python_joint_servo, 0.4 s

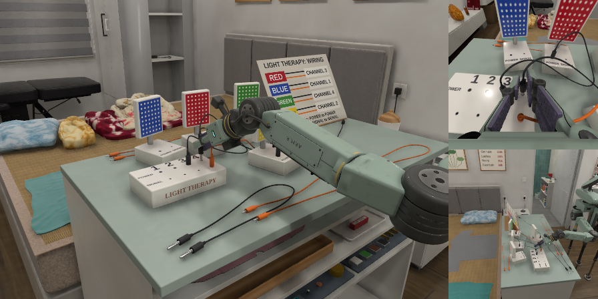R joints -94 83 79 96 101 43 -7, 801 401 944, 85 5 -52, 7 -100 2, 13. Torso joints 618. Base. Camera 51 897 1272, 74 -57 -36, -61 -80 1
arm.servo_j([-1.633, 1.455, 1.375, 1.671, 1.760, 0.757, -0.131])
arm.gripper.move(0.013)
torso.move(0.618)
base.move(0.000, 0.000, 0.000)

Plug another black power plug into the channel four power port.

arm.servo_j([-1.639, 1.443, 1.391, 1.674, 1.771, 0.756, -0.126])
arm.gripper.move(0.000)
